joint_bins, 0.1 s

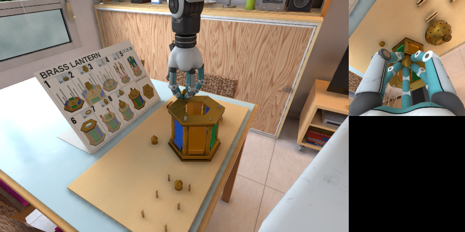R joints 6 27 110 0 43 156, 555 -54 183, -1 0 -100, -95 -30 1, 24, tips 0 -24 147, 23 -3 146, 8 17 146, -12 13 145, -18 -7 146. Torso joints 693. Camera 146 329 488, 63 -52 -58, -64 -77 -1

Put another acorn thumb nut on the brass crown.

128 128 128 128 128 128 45 128 128 128 127 127 129 130 129 129 128 130 129 128 128 128 128
